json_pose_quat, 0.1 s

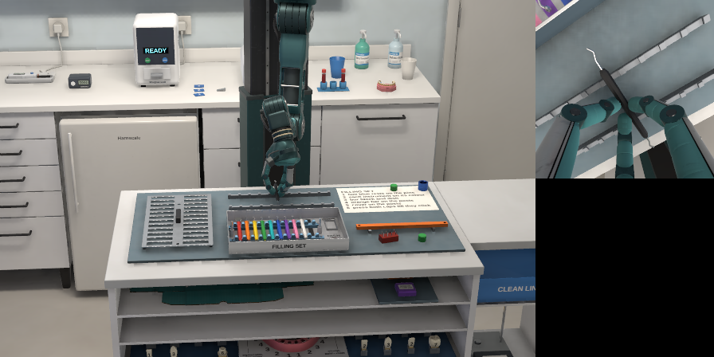R 394 -150 52, -4 -12 -99, -96 -29 7, 12, tips 0 -14 153, 12 7 154, -12 7 153. Base. Camera 2624 -856 1139, -87 26 -41, 29 96 0
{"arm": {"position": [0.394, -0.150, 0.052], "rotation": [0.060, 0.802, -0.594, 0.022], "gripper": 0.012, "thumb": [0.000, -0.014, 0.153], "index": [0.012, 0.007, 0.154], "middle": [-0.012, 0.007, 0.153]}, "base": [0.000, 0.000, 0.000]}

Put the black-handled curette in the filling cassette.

{"arm": {"position": [0.422, -0.145, 0.076], "rotation": [0.072, 0.801, -0.594, 0.027], "gripper": 0.000, "thumb": [0.000, -0.009, 0.152], "index": [-0.002, -0.002, 0.145], "middle": [-0.005, 0.003, 0.149]}}
